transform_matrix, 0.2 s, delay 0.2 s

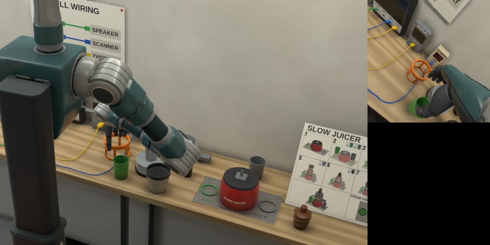R 404 -38 904, 2 0 -100, 100 6 2, 79, tips 15 0 124, 21 94 126, 3 94 126, -13 95 122, -28 96 107. Base. Camera -1109 -650 1989, 83 19 -52, 26 -96 6
matrix: -0.063 0.998 0.016 0.404 0.998 0.063 0.004 -0.038 0.003 0.016 -1.000 0.904; gripper: 0.079; thumb: 0.015 0.000 0.124; index: 0.021 0.094 0.126; middle: 0.003 0.094 0.126; ring: -0.013 0.095 0.122; little: -0.028 0.096 0.107
base: 0.000 0.000 0.000

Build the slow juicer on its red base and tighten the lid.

matrix: -0.063 0.998 0.015 0.404 0.998 0.063 0.004 -0.038 0.003 0.016 -1.000 0.904; gripper: 0.080; middle: 0.004 0.094 0.126
base: -0.009 -0.068 0.134
